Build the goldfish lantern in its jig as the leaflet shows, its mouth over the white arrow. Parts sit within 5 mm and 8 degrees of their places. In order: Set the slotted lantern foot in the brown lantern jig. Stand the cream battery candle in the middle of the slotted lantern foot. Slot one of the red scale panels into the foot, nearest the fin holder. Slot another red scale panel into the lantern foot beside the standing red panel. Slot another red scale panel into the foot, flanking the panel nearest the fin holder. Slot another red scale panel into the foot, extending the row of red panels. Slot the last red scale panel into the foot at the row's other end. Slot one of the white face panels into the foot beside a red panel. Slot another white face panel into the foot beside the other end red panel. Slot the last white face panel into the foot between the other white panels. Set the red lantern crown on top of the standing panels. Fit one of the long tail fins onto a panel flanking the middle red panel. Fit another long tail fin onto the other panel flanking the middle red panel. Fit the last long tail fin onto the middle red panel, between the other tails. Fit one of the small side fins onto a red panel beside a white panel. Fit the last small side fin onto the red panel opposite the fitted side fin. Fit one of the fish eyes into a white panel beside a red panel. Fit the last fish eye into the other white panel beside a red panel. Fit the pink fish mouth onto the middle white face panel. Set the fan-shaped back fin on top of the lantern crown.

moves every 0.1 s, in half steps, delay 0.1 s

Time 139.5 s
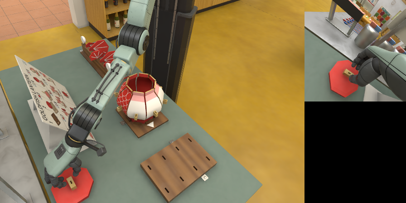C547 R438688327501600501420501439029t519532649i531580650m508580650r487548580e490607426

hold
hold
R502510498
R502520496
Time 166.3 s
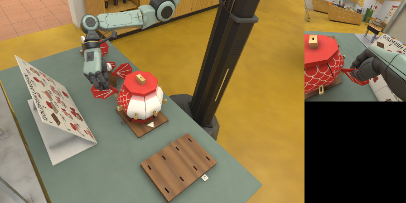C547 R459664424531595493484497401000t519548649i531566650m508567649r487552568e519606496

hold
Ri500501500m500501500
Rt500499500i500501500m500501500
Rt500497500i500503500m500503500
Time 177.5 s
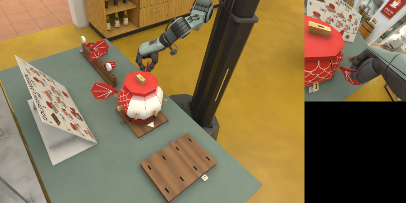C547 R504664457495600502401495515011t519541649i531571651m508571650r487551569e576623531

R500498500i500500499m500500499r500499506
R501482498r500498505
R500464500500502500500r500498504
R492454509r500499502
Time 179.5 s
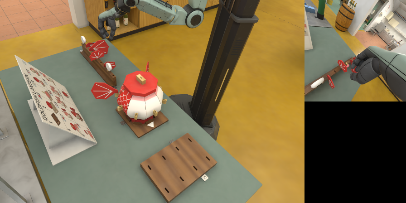C547 R449651507496600499415497552013t519540649i531572650m508572649r487548579e559623517

R426534566496528502500
R430544563496530502500
R435550559496532502500
R446554549499530502500
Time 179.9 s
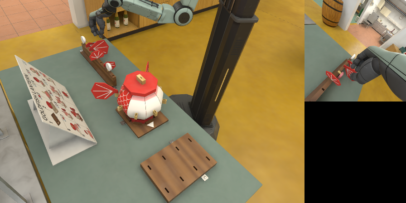C547 R433659522495600496427499568013t519540649i531572650m508572649r487548579e545620517

R457554537499524502500
R476546521500514500500
R491534504
R498520499501502503500
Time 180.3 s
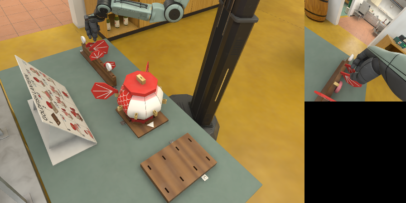C547 R424671530495600496440501580013t519540649i531572650m508572649r487548580e534617518

hold
hold
hold
hold
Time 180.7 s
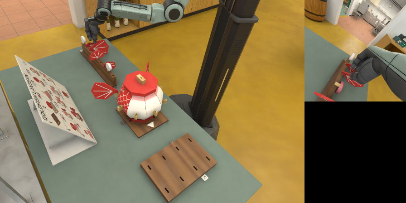C547 R424672530494600496440500580013t519540649i531572650m508572649r487548579e534617518

R499516497
R499532497
R498538499
R497538498t500502500i500499500m500499500
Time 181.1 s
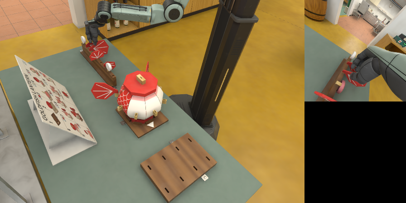C547 R423677530494600496440500580013t519540649i531572650m508572649r487548579e534617517

R499528497t500506500i500496500m500496500
R501516498m500496500
R500508500t500505500i500495500m500495500
R500506500t500505500i500495500m500495500
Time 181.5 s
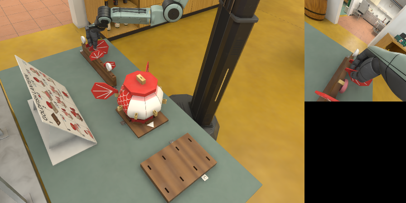C547 R423683530494600496440500580003t519546649i531568650m508568650r487548579e533616517

Rt500505500i500495500m500495500
R500502500t501502499i499500500m500499500
Rt501508497i499498499m499498498r500500499
Rt502514495i499495498m499495497r500500496
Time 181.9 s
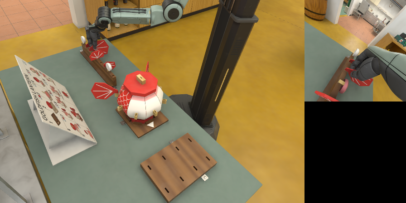C547 R423683530494600496440500580001t519546649i531566650m509566650r487548579e533616517

R500502500t502516494i499493497m499493496
Rr500500496
R500498500m499492497r500500497
R500486500i498493498r500500497
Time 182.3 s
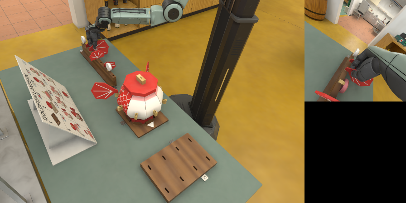C547 R423683530494600496440500580000t519548648i531566650m508566649r487548575e533616517

R500474500t501515495r500501497
R502466497500498500500
R508462491500494500500i499492497r500501497
R521450475500484500500
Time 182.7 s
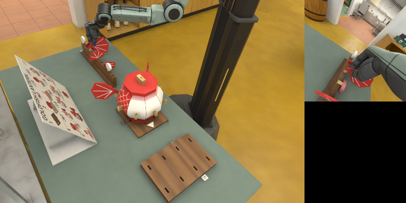C547 R424676529494600496438500579000t519548649i530566650m507566650r487549571e535617517

R537440457501474498500r500501497
R548440442501466498500
R554444432503460499500
R556454424503456499500m500493496r499501499
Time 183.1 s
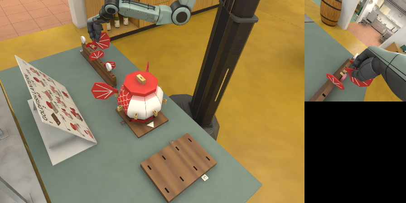C547 R433663517495600496421498561000t519548649i531565650m507566650r487550568e547621517

R557464420500454500500
R557474415500452500500
R557482411503452499500
R557488408502452501500
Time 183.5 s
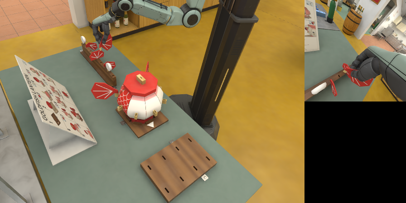C547 R446656498495600497405497530000t519548649i531565650m508566650r486551567e559623517

R555490407502452501500
R555488407502454501500
R552484408500456500500
R554486409501456498500
